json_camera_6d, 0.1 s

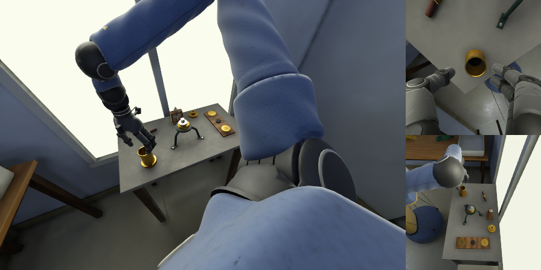R -286 48 613, 0 70 71, 96 21 -21, 79, tips 0 -52 176, 15 50 178, -15 50 178. Base. Camera 606, 0 -70 -71
{"arm": {"position": [-0.286, 0.048, 0.613], "rotation": [0.295, -0.679, 0.672, 0.956, 0.207, -0.210], "gripper": 0.079, "thumb": [0.000, -0.052, 0.176], "index": [0.015, 0.050, 0.178], "middle": [-0.015, 0.050, 0.178]}, "base": [0.000, 0.000, 0.000]}

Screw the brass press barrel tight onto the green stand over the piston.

{"arm": {"position": [-0.284, 0.054, 0.619], "rotation": [0.159, -0.701, 0.695, 0.987, 0.110, -0.114], "gripper": 0.080, "thumb": [0.000, -0.052, 0.176], "index": [0.015, 0.050, 0.178], "middle": [-0.015, 0.051, 0.178]}, "base": [0.000, 0.000, 0.000]}
